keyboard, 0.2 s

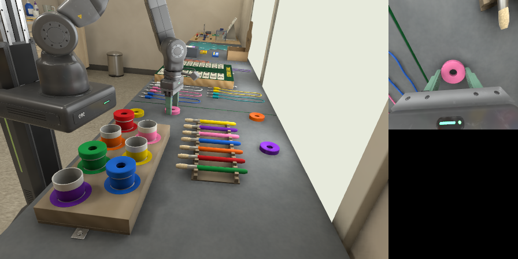R -62 367 884, 0 100 0, -30 0 -95, 57. Camera 382, 3 46 89, 100 -7 0

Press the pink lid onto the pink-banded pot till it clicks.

> a1 r13 s1 x14
